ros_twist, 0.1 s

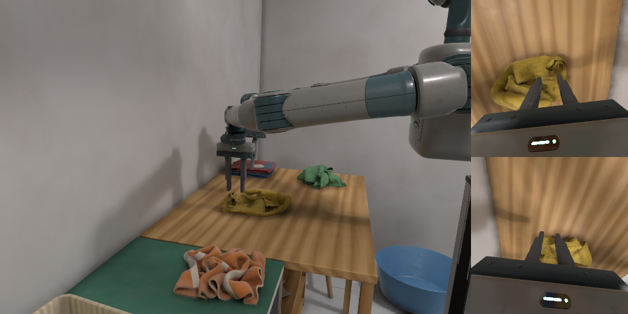R 689 -201 871, 0 17 -98, -100 -4 -1, 29. L 682 -25 837, -1 0 -100, 100 0 -1, 40. Base. Camera 334 1135 1254, 28 -93 -24, -96 -29 1

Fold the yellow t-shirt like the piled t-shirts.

right_twist: {linear: {x: 0.000, y: 0.000, z: 0.000}, angular: {x: 0.00, y: 0.00, z: 0.00}}
right_gripper: {position: 0.030}
left_twist: {linear: {x: -0.001, y: 0.000, z: -0.040}, angular: {x: 0.00, y: 0.00, z: 0.00}}
left_gripper: {position: 0.040}
cmd_vel: {linear: {x: 0.000, y: 0.000}, angular: {z: 0.00}}
